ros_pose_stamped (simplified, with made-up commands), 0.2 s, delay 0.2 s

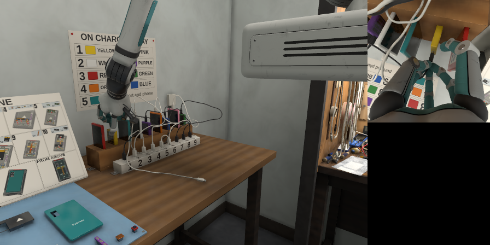R 744 90 162, 66 -23 -71, 63 69 35, 0, tips 0 -3 142, 48 -15 147, 5 8 143, -6 10 144, -10 0 146. Base. Camera -31 560 354, 65 -72 -23, -74 -67 -1
pose: {position: {x: 0.7439, y: 0.0897, z: 0.1619}, orientation: {x: 0.389, y: 0.840, z: 0.037, w: 0.376}}
gripper: {position: 0.0000}
thumb: {thumb_x: 0.0000, thumb_y: -0.0029, thumb_z: 0.1422}
index: {index_x: 0.0480, index_y: -0.0154, index_z: 0.1468}
middle: {middle_x: 0.0048, middle_y: 0.0077, middle_z: 0.1428}
ring: {ring_x: -0.0057, ring_y: 0.0100, ring_z: 0.1436}
little: {little_x: -0.0100, little_y: 0.0003, little_z: 0.1465}
base: {forward: 0.0000, left: 0.0000, turn_left: 0.000}

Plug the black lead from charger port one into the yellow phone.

pose: {position: {x: 0.7431, y: 0.0881, z: 0.1630}, orientation: {x: 0.389, y: 0.844, z: 0.034, w: 0.368}}
thumb: {thumb_x: 0.0000, thumb_y: 0.0087, thumb_z: 0.1342}
index: {index_x: 0.0483, index_y: -0.0156, index_z: 0.1468}
middle: {middle_x: -0.0022, middle_y: -0.0037, middle_z: 0.1346}
ring: {ring_x: 0.0018, ring_y: -0.0018, ring_z: 0.1352}
little: {little_x: 0.0041, little_y: 0.0015, little_z: 0.1384}
base: {forward: 0.0001, left: 0.0000, turn_left: 0.000}
